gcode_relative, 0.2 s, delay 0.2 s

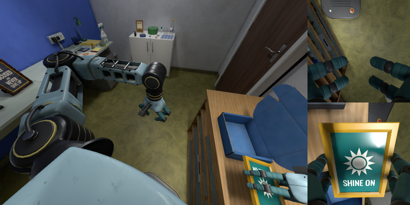R 343 -267 972, 0 26 -97, -34 91 24, 105, tips 19 -60 131, 19 62 131, -19 62 132, -19 -60 132. L 343 193 1012, 0 1 -100, 1 100 1, 32, tips 19 24 109, 19 -24 109, -19 -24 109, -19 24 109. Base. Camera 115 43 1422, 54 36 -76, 56 -83 0

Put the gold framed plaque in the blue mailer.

T1 G91 G1 X37.5 Y5.6 Z-6.7 A-2.3 B0.1 C-0.4 S90.5
T1 M100 (ring) 0.0 -1.6 -0.3
T2 G91 G1 X0.0 Y0.0 Z0.0 A0.0 B0.0 C0.0 S32.0
